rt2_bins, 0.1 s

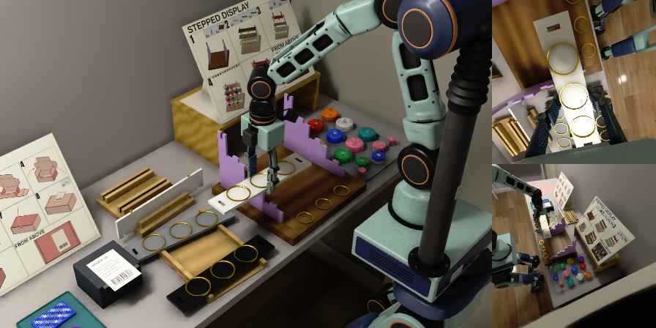R 385 170 165, 0 1 -100, -100 6 0, 60. Base. Camera -510 1113 1206, 56 -56 -61, -71 -70 -1

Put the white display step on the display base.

0 125 110 124 128 128 131 164 128 128 128
